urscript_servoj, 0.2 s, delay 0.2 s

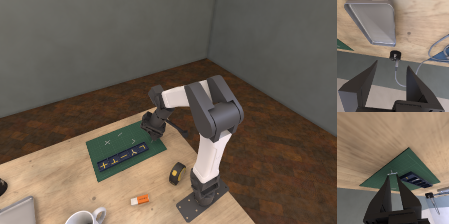R joints -5 1 126 35 65 -52, 369 -287 28, 32 39 -86, -78 63 0, 19. L joints -16 -34 134 41 69 -22, 307 325 129, 66 -18 -73, 24 97 -2, 75. Camera -91 -47 652, 61 -41 -67, -56 -83 0
servoj([-0.0862, 0.0202, 2.2016, 0.6042, 1.1422, -0.9132]) # right
rq_move(190) # right
servoj([-0.2850, -0.5863, 2.3364, 0.7119, 1.2045, -0.3822]) # left
rq_move(0) # left

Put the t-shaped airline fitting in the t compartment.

servoj([-0.0864, 0.0407, 2.2324, 0.5539, 1.1420, -0.9132]) # right
rq_move(191) # right
